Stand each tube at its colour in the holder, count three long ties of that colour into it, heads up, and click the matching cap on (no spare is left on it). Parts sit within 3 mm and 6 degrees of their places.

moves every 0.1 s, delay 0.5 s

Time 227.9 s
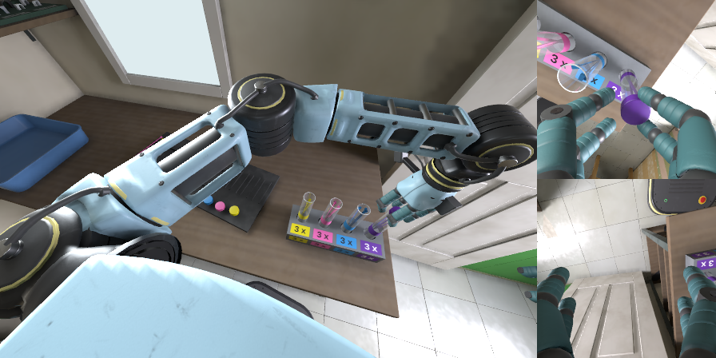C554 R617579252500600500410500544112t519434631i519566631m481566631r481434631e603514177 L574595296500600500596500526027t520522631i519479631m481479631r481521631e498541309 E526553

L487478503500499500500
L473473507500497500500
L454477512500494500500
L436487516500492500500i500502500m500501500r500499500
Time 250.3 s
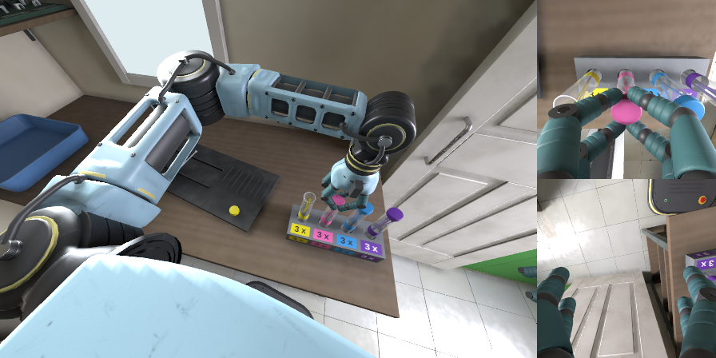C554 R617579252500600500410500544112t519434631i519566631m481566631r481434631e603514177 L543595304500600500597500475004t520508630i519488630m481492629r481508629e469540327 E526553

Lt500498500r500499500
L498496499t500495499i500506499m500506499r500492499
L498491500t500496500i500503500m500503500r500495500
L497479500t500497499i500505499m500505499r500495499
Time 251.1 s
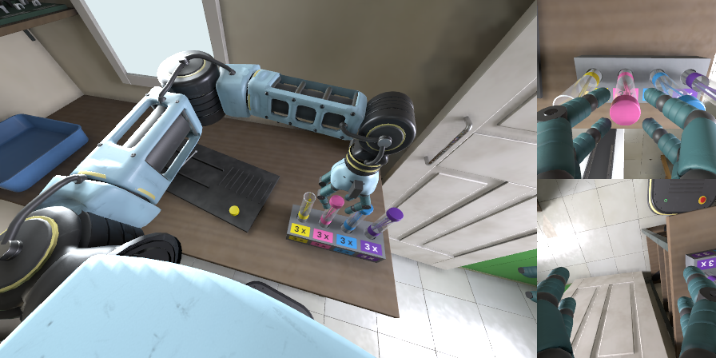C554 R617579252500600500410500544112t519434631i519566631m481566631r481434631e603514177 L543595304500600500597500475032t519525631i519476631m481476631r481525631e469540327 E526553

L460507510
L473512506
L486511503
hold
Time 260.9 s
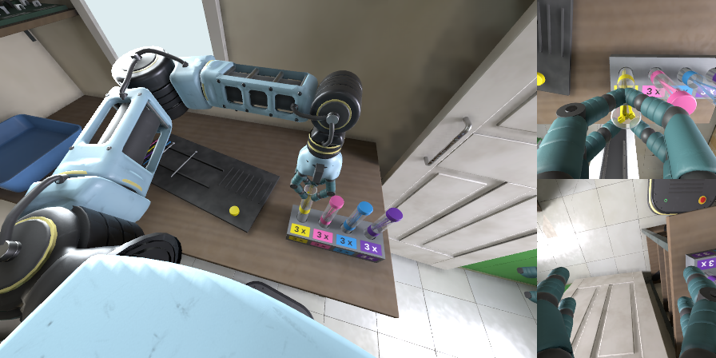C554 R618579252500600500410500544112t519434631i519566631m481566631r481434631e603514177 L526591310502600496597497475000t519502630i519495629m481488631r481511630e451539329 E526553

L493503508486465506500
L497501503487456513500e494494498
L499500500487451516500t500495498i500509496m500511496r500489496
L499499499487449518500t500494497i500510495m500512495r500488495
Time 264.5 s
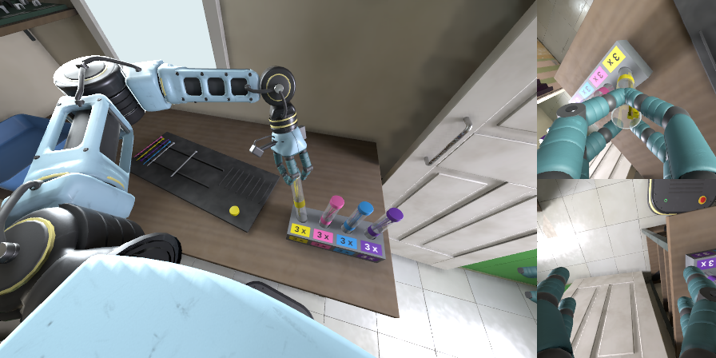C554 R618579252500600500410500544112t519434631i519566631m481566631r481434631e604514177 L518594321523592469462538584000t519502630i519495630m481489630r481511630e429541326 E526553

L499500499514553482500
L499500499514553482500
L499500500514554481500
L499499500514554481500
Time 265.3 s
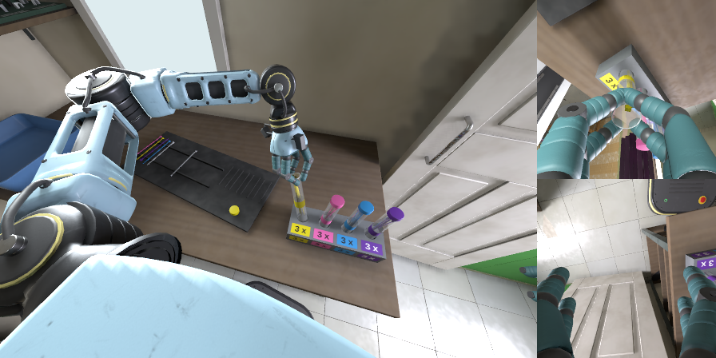C554 R618578252500600500410500544112t519434631i519566631m481566631r481434631e603514177 L518593321523592469577502564000t519502629i519495630m481489630r481511630e429546327 E526553

L499500500504514495500
hold
Lt499497499i500506497m500508497r500492497
L499499499
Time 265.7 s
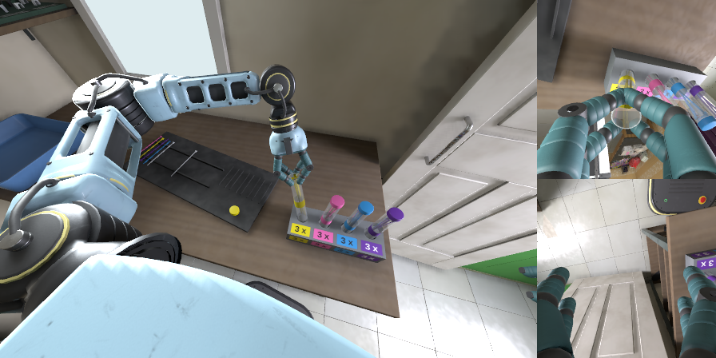C554 R618579252500600500410500544112t519434631i519566631m481566631r481434631e604515177 L518594321523592469597475498000t519502629i519495630m481489630r481511630e429549327 E526553

hold
hold
hold
L501499497502500501500
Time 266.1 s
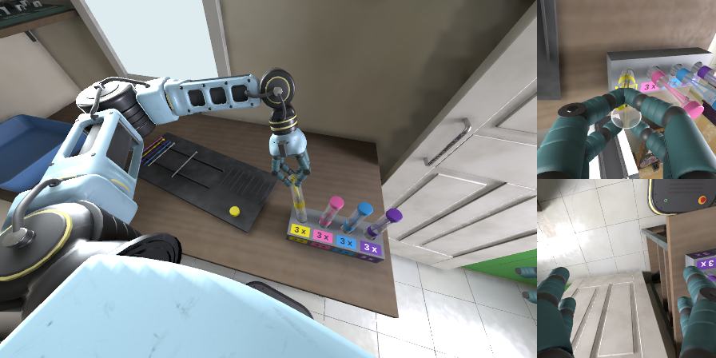C554 R618580252500600500410500544112t519434631i519566631m481566631r481434631e604514177 L518595321523592469593469480000t519502629i519495630m481489630r481511630e429551327 E526553

L504497493505500503500
L510494484511500508500
L515491477516500512500
L519491472520500514500
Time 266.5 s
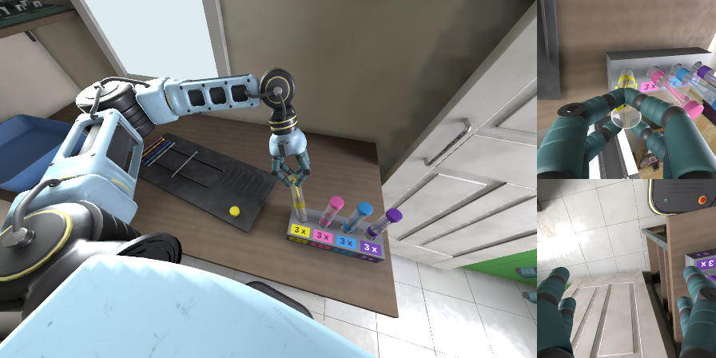C554 R618580252500600500410500544112t519434631i519566631m481566631r481434631e604514177 L518595321523592469593469480000t519502630i519495630m481489631r481511631e429550327 E526553

L520493471520500514500
L516496476516500511500
L511497483511500508500t499496498i500507496m500509496r500491496
Li500506497m500508496
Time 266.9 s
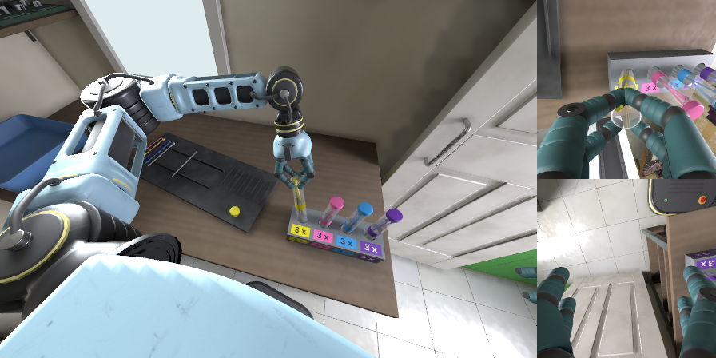C554 R618580252500600500410500544112t519434631i519566631m481566631r481434631e604514177 L520594318518595476595476478000t519502630i519495630m481489631r481511631e432549328 E526553

hold
L499500499
Lm500508497
Li500507497
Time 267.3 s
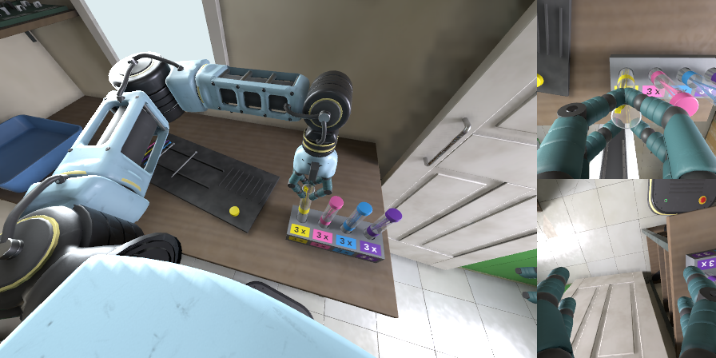C554 R618580252500600500410500544112t519434631i519566631m481566631r481434631e603514177 L526592310503600497597497475000t519502630i519495630m481489631r481511631e448541330 E526553

hold
hold
L498507499
L498515499e500503500
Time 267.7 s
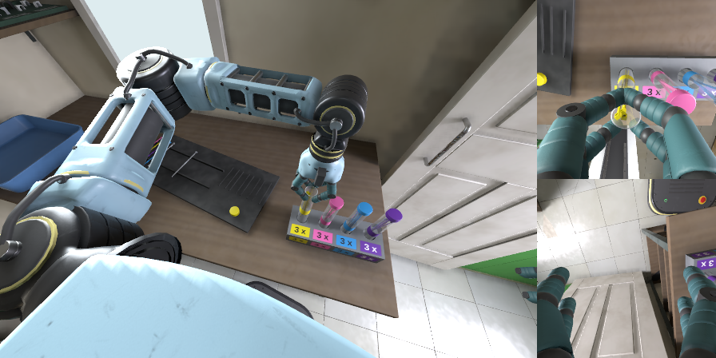C554 R618580252500600500410500544112t519434631i519566631m481566631r481434631e604514177 L527592309500600500597500475000t519501630i519495630m481488630r481511630e453539329 E526553

L499524499
L499527499
L499517499i500508496m500510496r500490496
L498504500i500507497m500508497r500492497
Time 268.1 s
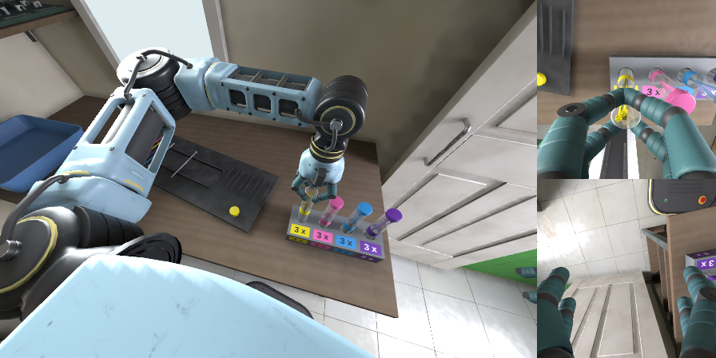C554 R618580252500600500410500544112t519434631i519566631m481566631r481434631e604514177 L527592309500600500597500475000t519502630i519495630m481488630r481511630e453539329 E526553

L498497500
Li500508496m500510496r500490496
Li500507497m500508497r500492497
hold
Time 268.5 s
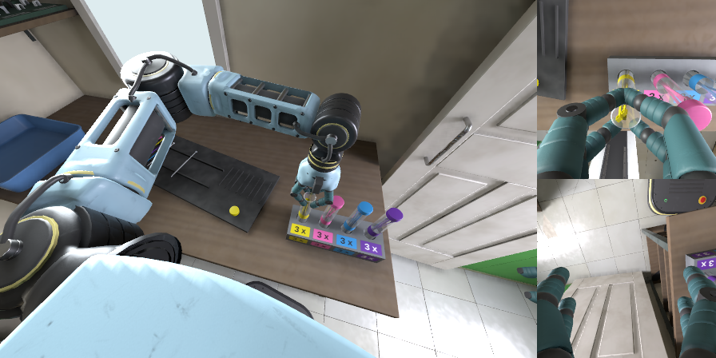C554 R618579252500600500410500544112t519434631i519566631m481566631r481434631e604514177 L527598308500600500597500475000t519502630i519495630m481488630r481511630e453541330 E526553

hold
L499492499
L499486499
L499482499
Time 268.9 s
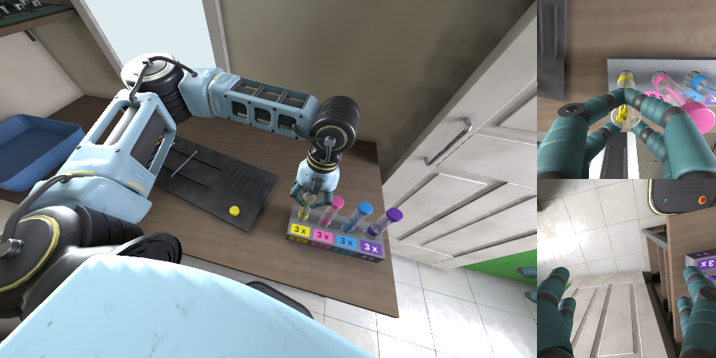C554 R618579252500600500410500544112t519434631i519566631m481566631r481434631e604514177 L527599309500600500597500475000t519502630i519495630m481488630r481511630e453541330 E526553

L499484503499500501500
L503490519493500502500
L505496528489500503500
L498500494502500500500
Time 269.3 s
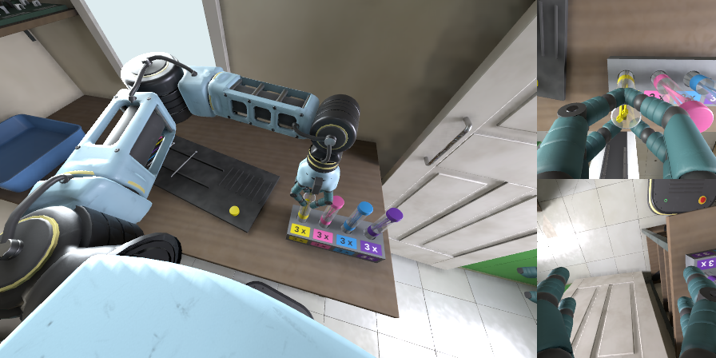C554 R618579252500600500410500544112t519434631i519566631m481566631r481434631e604514177 L527598308500600500597500475000t519502630i519495630m481488630r481511630e453541330 E526553

L487501456517500495500
L485500479509500494500
L489498524490500496500i500507496m500509496r500491496
L495499513495500499500t500495497i500509495m500511495r500489495
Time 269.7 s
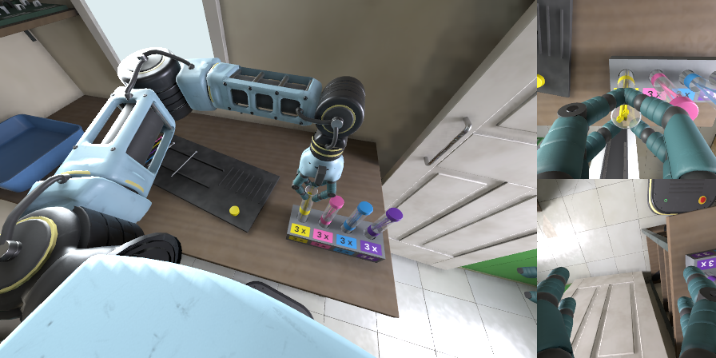C554 R618579252500600500410500544112t519434631i519566631m481566631r481434631e604514177 L527593310499600498597500475000t519502630i519495630m481488630r481511630e453540330 E526553

L496501474510500499500t500496498i500507496m500509496r500491496e513487497
L493501483506500498500t499495498i500509496m500510496r500490496e496493499
L490499521491500496500t499495497i500510495m500512495r500488495e473508500
L497499510496500500500t499494497i500511495
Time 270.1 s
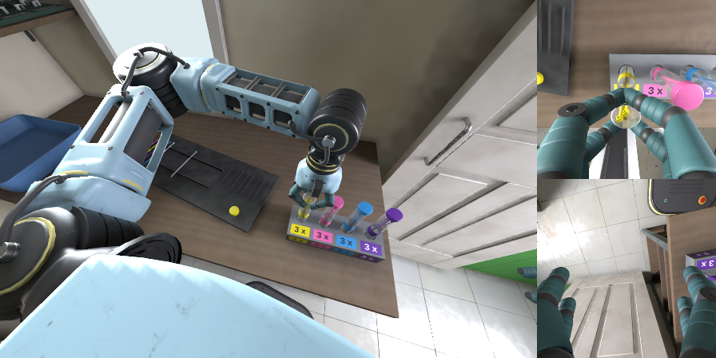C554 R617579252500600500410500544112t519434631i519566631m481566631r481434631e603514178 L525593307502600503597499475000t519502630i519495630m481488630r481511631e452538330 E526553

L507500472511500504500
L513499470512500506500
L511498500500500504500
L505498520492499501500
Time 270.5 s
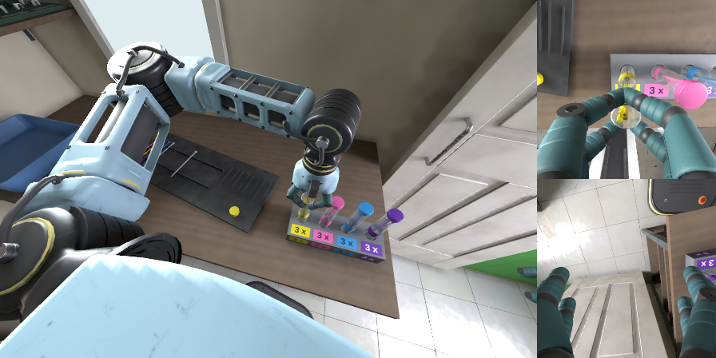C554 R617579252500600500410500544112t519434631i519566631m481566631r481434631e603514177 L524593306504600503597497475000t519501629i519495629m481489630r481511630e450538329 E526553

L498500518493500500500
L497508507
L498515500
L500517498
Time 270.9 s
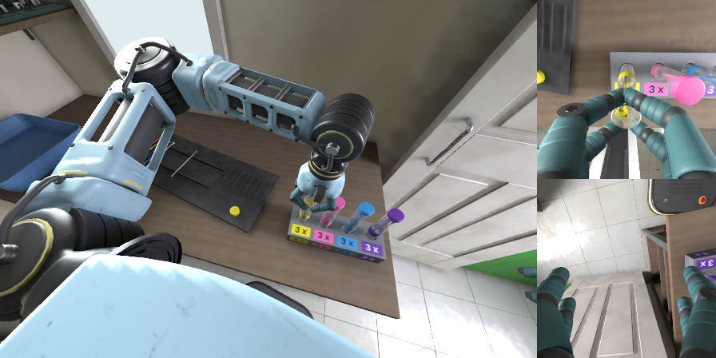C554 R618579252500600499410500544112t519434631i519566631m481566631r481434631e604514176 L526593303501600508597501474000t519501629i519495630m481489630r481511630e455536328 E526553

L500514499
L499508500
hold
Lt499497499i500507497m500507497r500492497
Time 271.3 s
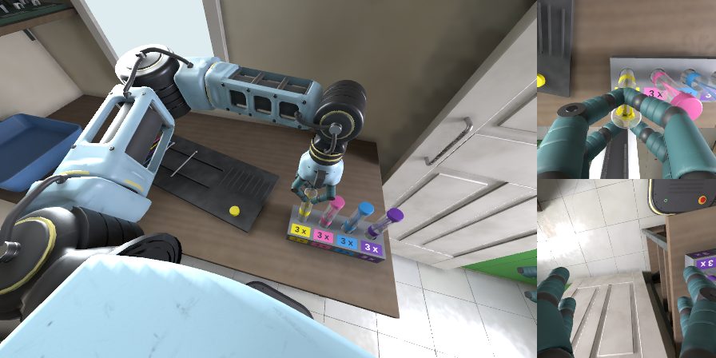C554 R618579252500600500410500544112t519434631i519566631m481566631r481434631e604514177 L527594308500600500597500475000t519501629i519495630m481489630r481511630e454538329 E526553

hold
hold
Lt499499499i500504497m500506497r500493497
Lt499509501i500495500m500498500r500501499
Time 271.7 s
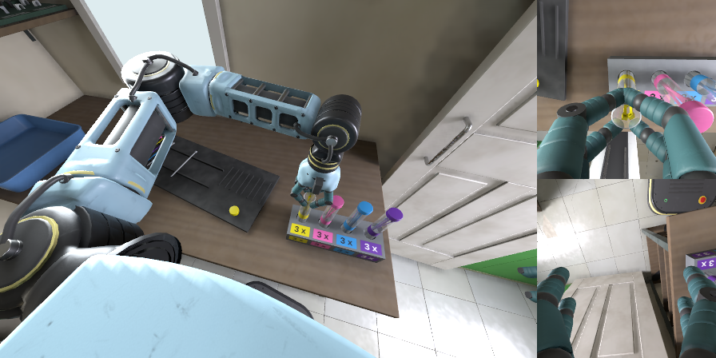C554 R618579252500600500410500544112t519434631i519566631m481566631r481434631e603514177 L527599309499600501597501475000t519501629i519495630m481489630r481511630e453541330 E526553

Lt499517501i500485501m500490500r500510500
Lt499520502i500481502m500488501r500512501
Lt500519501i500481502m500488501r500513501
Lt500510500i500489500r500507500
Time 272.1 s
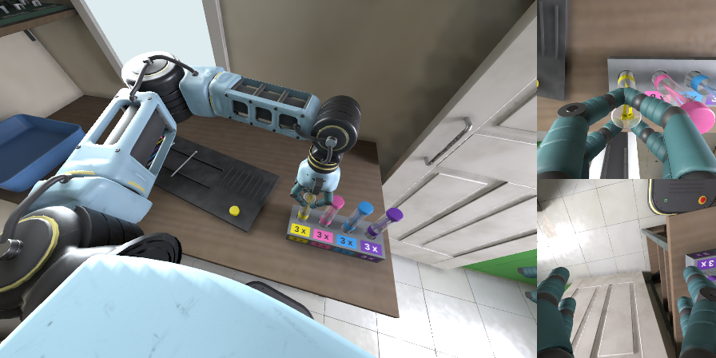C554 R618579252500600500410500544112t519434631i519566631m481566631r481434631e603514177 L527599308499600501597501475000t519501630i519495630m481489630r481511631e453541330 E526553

Lt500504500i500496500m500497500r500503500
hold
L499498500t500499500i500501500
L498494500
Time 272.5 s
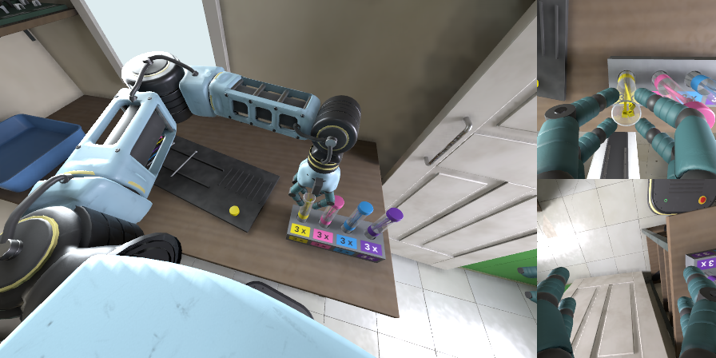C554 R618579252500600500410500544112t519434631i519566631m481566631r481434631e603514177 L527599308500600501597501475014t518515631i519485630m481482630r481518631e453541329 E526553

L495484500500499500500
L489471501500497500500
L473473504500492500500
L452490507500487499500
L435511510500482500500t500498500i500503500m500503500r500497500e433506493
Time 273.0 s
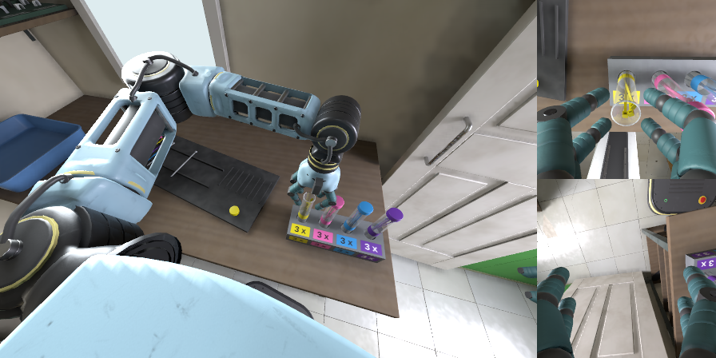C554 R618579252500600500410500544112t519434631i519566631m481566631r481434631e603514177 L527599308499600501597501475033t518525631i519475631m481476631r481524631e453541329 E526553

L428527511499480500500t500495499i500508498m500508498r500492498
L428535511499479501500t500498500i500503500m500503500r500497500
L430541510499480501500t500495499i500508498m500508498r500492498
L433545510500481501500t500500501i500498501m500498501r500502501
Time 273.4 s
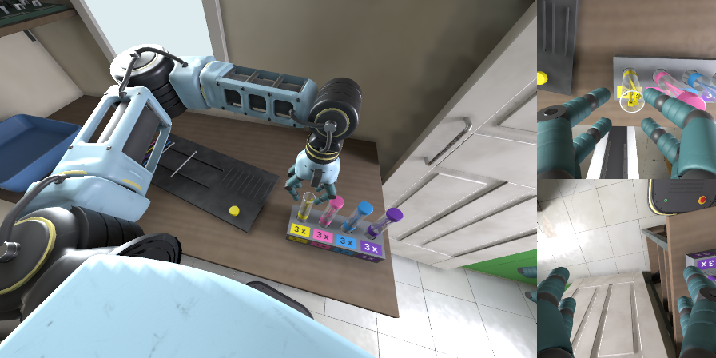C554 R617579252500600500410500544112t519434631i519566631m481566631r481434631e603514177 L523592309500600501598500478032t518524631i519476631m481476631r481524631e449538329 E526553

L436549509500482501500
L444549507500484501500
L456548505500487501500t500501500
L470540503500492501500
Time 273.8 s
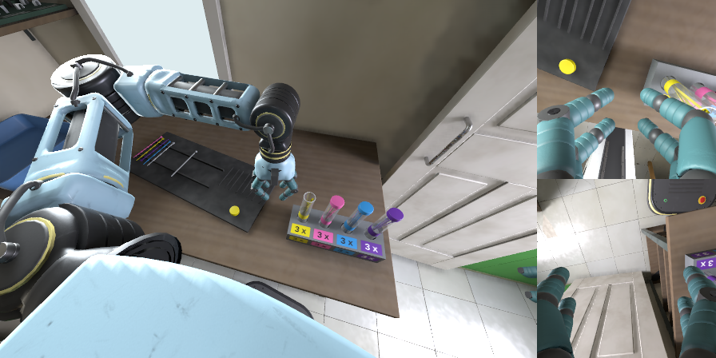C554 R618579252500600500410500544112t519434631i519566631m481566631r481434631e604514177 L502598313501600500600499500024t518521631i519480630m481480630r481520630e426542325 E526553

L483528501
L493515500
L497506499501499500500
hold
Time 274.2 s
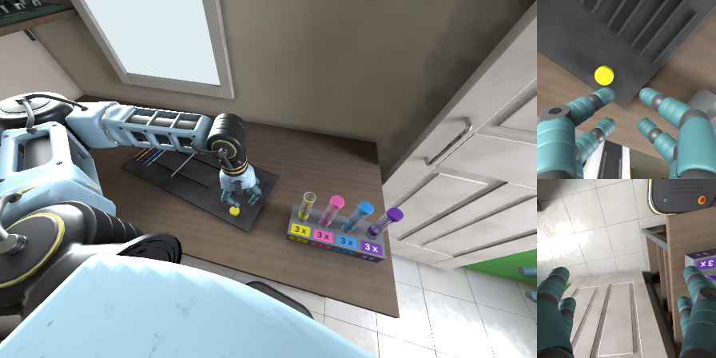C554 R618579252500600500410500544112t519434631i519566631m481566631r481434631e604514177 L480614316501600500598499522025t518521631i519480631m481480631r481521631e404551312 E526553

L499500499
hold
hold
hold
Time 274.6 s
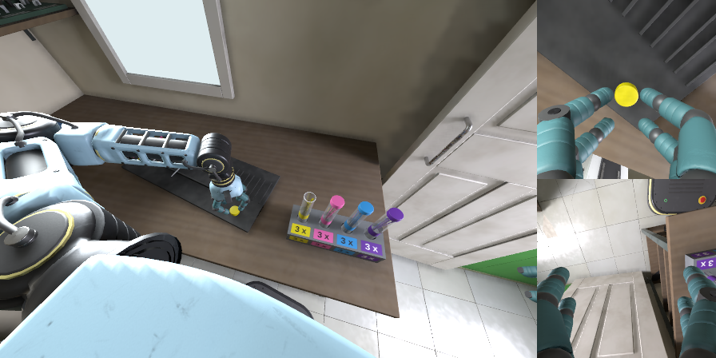C554 R618579252500600500410500544112t519434631i519566631m481566631r481434631e604514177 L473625317501600499596500528026t518521631i519479631m481479631r481521631e398554307 E526553

hold
L501499499
hold
hold
hold
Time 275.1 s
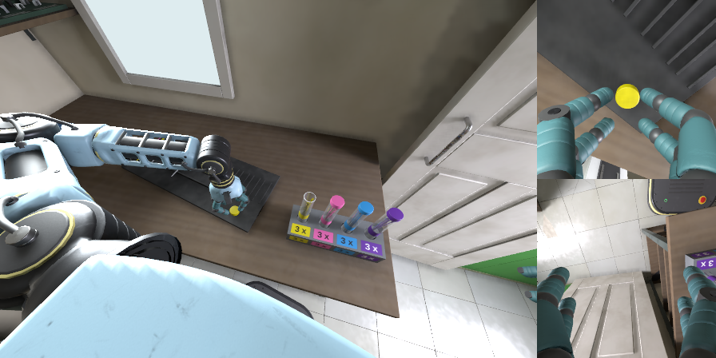C554 R618579252500600500410500544112t519434631i519566631m481566631r481434631e604514177 L472626317501600500596500529026t518521631i519479631m481479631r481521631e398554307 E526553

hold
L499505500
L499511500
L499519500
L499523500500500501500
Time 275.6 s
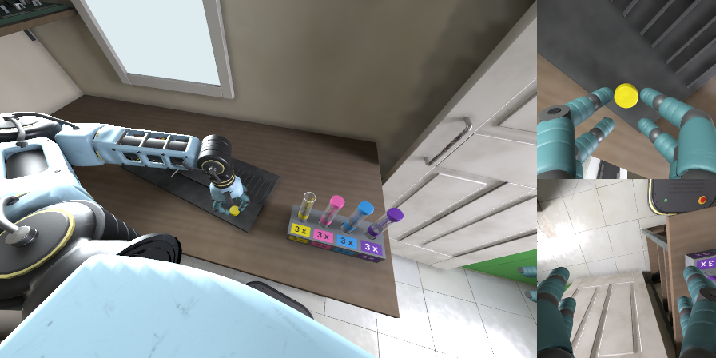C554 R618579252500600500410500544112t519434631i519566631m481566631r481434631e604514177 L473625317500600500596500529026t518521631i519479631m481479631r481521631e398554307 E526553

L499519500
L499513499
hold
Lt500495500i500505500m500505500r500495500
hold
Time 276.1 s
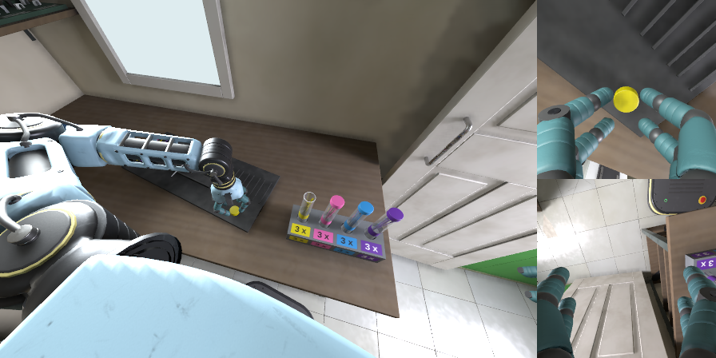C554 R618579252500600500410500544112t519434631i519566631m481566631r481434631e604514177 L472629318500600500596500529026t518521631i519479631m481479631r481521631e399554308 E526553

L500499499t500495500i500505500r500495500
Lt500495500i500505500m500505500r500495500
Lt500495500i500505500m500505500r500495500
L500499500t500495500i500505500m500505500r500495500
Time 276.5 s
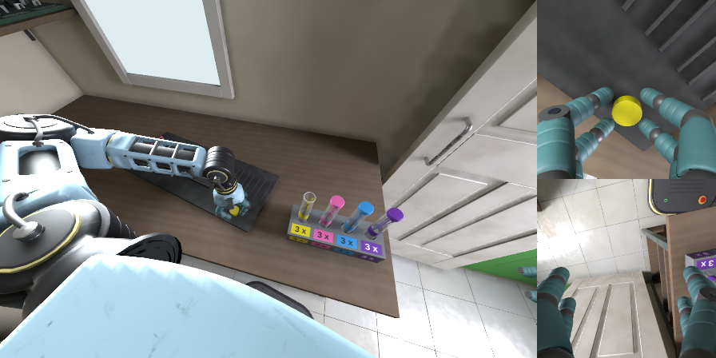C554 R618579252500600500410500544112t519434631i519566631m481566631r481434631e604514177 L472634318499600500596501529026t518521631i519479631m481479631r481521631e400556309 E526553

Lt500495500i500505500m500502500r500495500
Lt500499499i500501499r500498499
L499499499t500495498i500507497m500507497r500493497
L499496499t500493496i500512494m500513494r500488494
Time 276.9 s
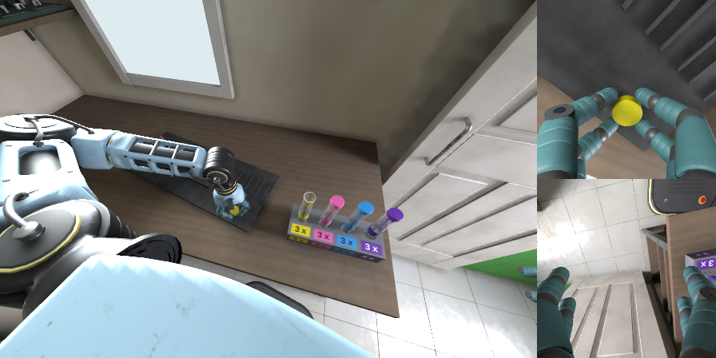C554 R618579252500600500410500544112t519434631i519566631m481566631r481434631e604514177 L472634318500600500596500529016t518516631i519484631m481484631r481516631e400556309 E526553

L500490499500501500500t500490496i500515493m500517493r500484493
L501476499500502500500m500514494
L505462498500505500500t500493497i500512495m500512495
L517451497500515500500i500512495m500512495r500487494e508486510
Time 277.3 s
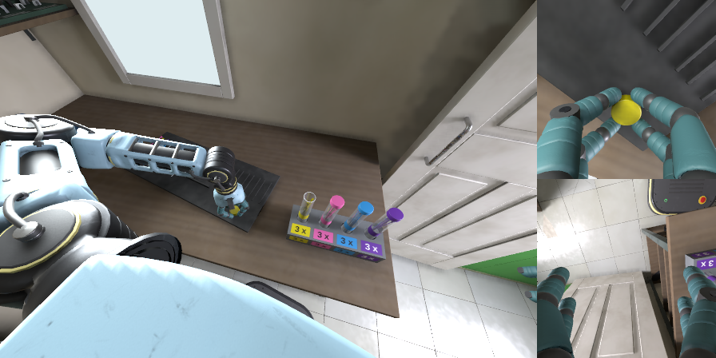C554 R618579252500600500410500544112t519434631i519566631m481566631r481434631e604514177 L473634318500600500596500529008t519512632i519487632m481486632r481513632e400556309 E526553

Re500498501 L531446494500526500500e523482522
L542446492500536500500e537480532
L549448491499541500500e545479535
L552451490499544500500e551475533
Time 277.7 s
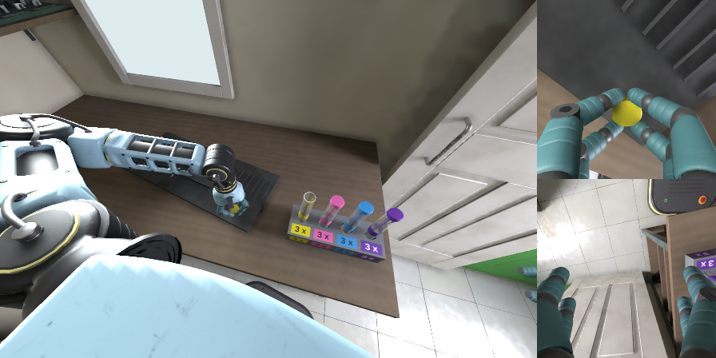C554 R618579252500600500410500544112t519434631i519566631m481566631r481434631e604514177 L473631318500600500596500528002t519508630i519490630m481490630r481511630e400555308 E526553

L554452489499546500500e557476530
L556454488500548499500e560475524
L558457488500549499500
L560461488500551499500
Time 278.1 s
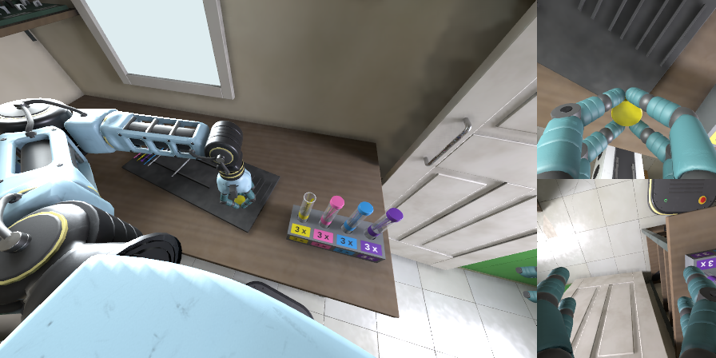C554 R618579252500600500410500544112t519434631i519566631m481566631r481434631e604514178 L481614316500600501600500503000t520507629i519491630m481491630r481511630e406550314 E526553

L559467488500550499500
L553479489500545499500
L543492491500538499500
L527502494500525499500
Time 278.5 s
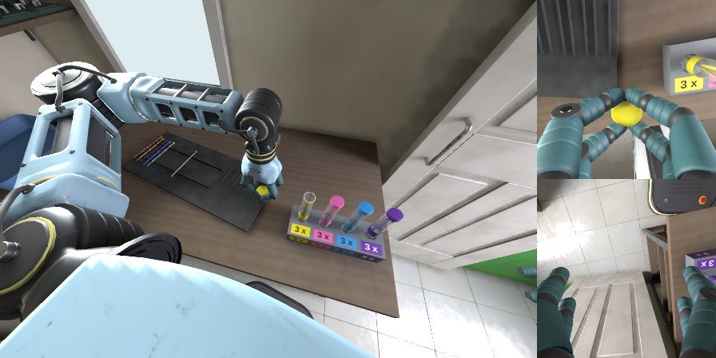C554 R618579252500600500410500544112t519434631i519566631m481566631r481434631e604514177 L499597313499600500588501452000t520506629i519491630m481493629r481510630e424542325 E526553

L513506497
L504505499
L500503500500501499500
hold
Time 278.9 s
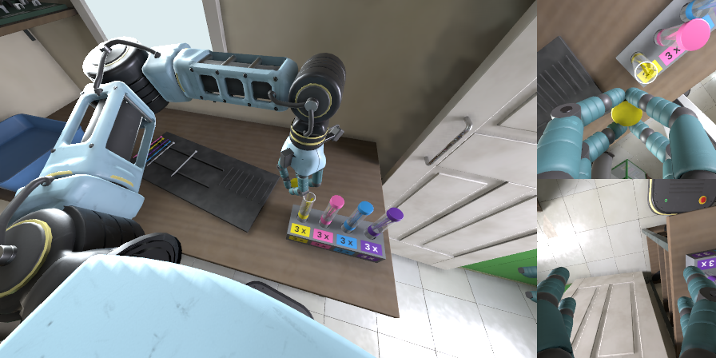C554 R618579252500600500410500544112t519434631i519566631m481566631r481434631e603514177 L519585310499600500547500412000t520506629i519491630m481494629r481510630e445536329 E526553

L499500499
hold
hold
hold
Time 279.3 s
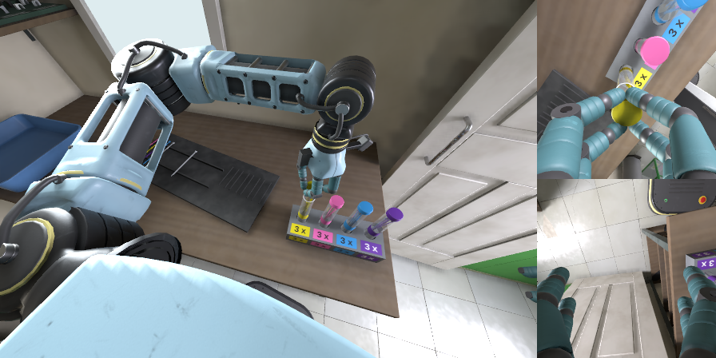C554 R617579252500600500410500544112t519434631i519566631m481566631r481434631e603514177 L526586308500600500527500404000t520507629i519491629m481493629r481510630e453537329 E526553

L498499500
hold
hold
L498500499
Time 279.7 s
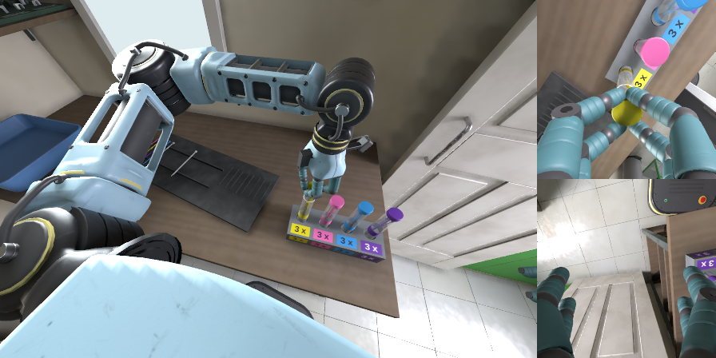C554 R618579252500600500410500544112t519434631i519566631m481566631r481434631e603514177 L527587308500600500526500403000t520507629i519491629m481493629r481510630e453537329 E526553

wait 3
L499501500
L499503500
L499508501
L499513501
L499518501
L499520500
L499519500
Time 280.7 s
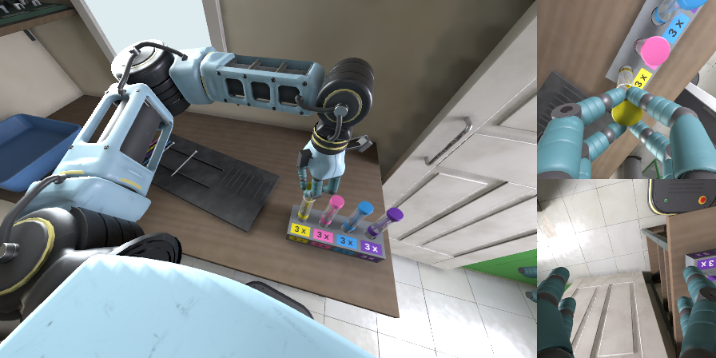C554 R618579252500600500410500544112t519434631i519566631m481566631r481434631e603514177 L527587308500600500526500404000t520507629i519491629m481493629r481510630e453537329 E526553

L499517499
L499512499
L498508499
hold
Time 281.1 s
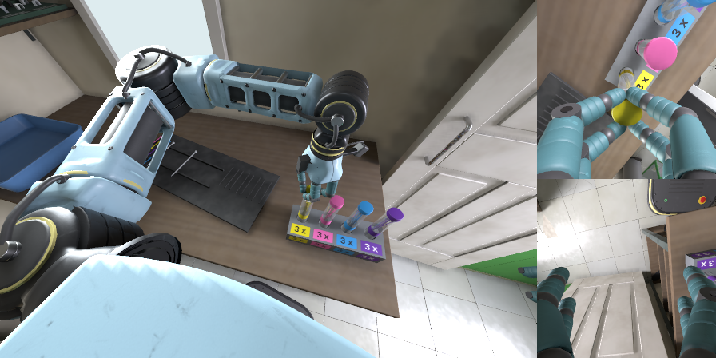C554 R618579252500600500410500544112t519434631i519566631m481566631r481434631e603514177 L527591309500600500526500404000t520507629i519491629m481493629r481510630e453539329 E526553

L499506501
L499502501
L499498500
L499498500
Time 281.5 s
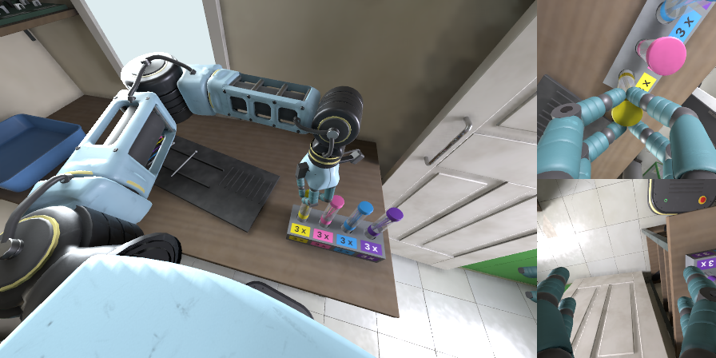C554 R618579252500600500410500544112t519434631i519566631m481566631r481434631e603514177 L527596309500600500526500404000t520507629i519492629m481493629r481510630e453541330 E526553

hold
hold
hold
Lt499496499i500509496m500508497r500489496
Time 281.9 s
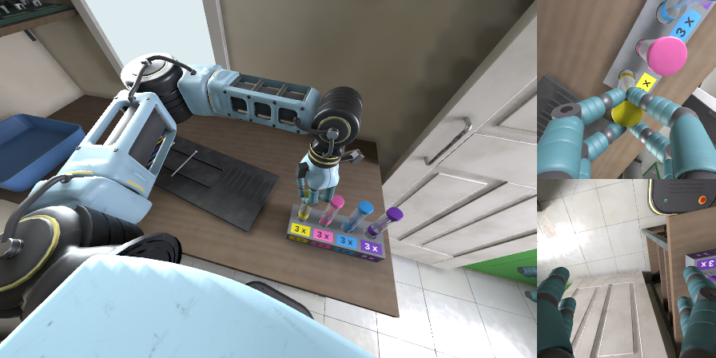C554 R618579252500600500410500544112t519434631i519566631m481566631r481434631e604514178 L527596309500600500526500404000t520507629i519492629m481493629r481510629e453541330 E526553

Lt499504501i500500499m500498500r500499499
Lt499513502i500489501m500487502r500510501
Lt499516502i500485502m500484502r500514501
Lt499517501i500483501m500482502r500516501
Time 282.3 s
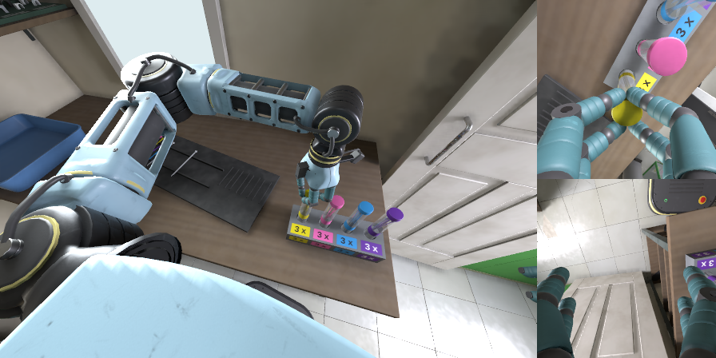C554 R618579252500600500410500544112t519434631i519566631m481566631r481434631e603514177 L527595309500600500526500404000t520507629i519491629m481493629r481510630e453541330 E526553

Lt499508501i500486501m500485502r500509501
L498500500i500489500m500487501
Lt499499500i500498500m500497500
L498498499i500502500m500502500r500499500
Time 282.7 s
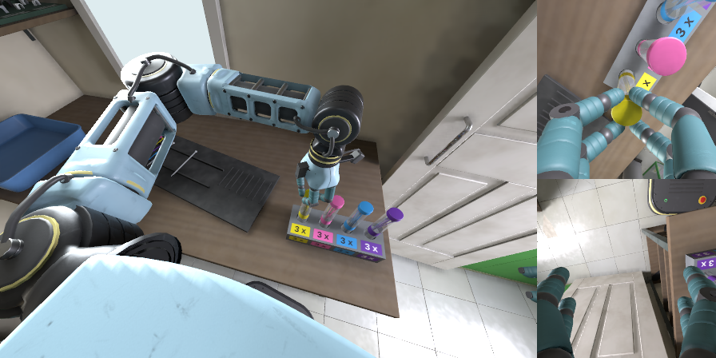C554 R618579252500600500410500544112t519434631i519566631m481566631r481434631e603514177 L527595309500600500526500403010t520513630i519487630m481489629r481513630e453541330 E526553

L499496499i500504500m500504500r500499500
L499489500
L499479500m500502500e500488498
L499467500
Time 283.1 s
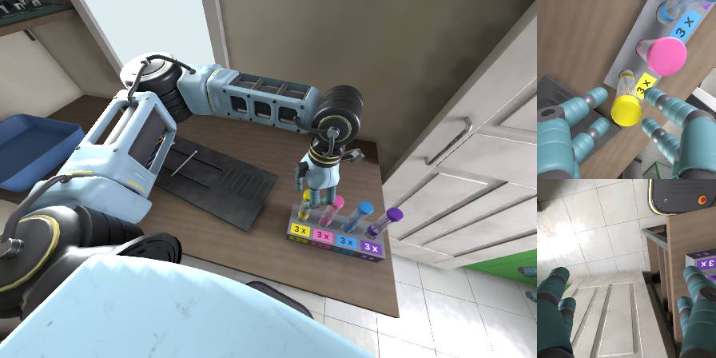C554 R618579252500600500410500544112t519434631i519566631m481566631r481434631e603514177 L527595309500600500526500404037t519525632i519472631m481472631r481525631e453541330 E526553

L499456499
L499450499
L499449499
L498456500
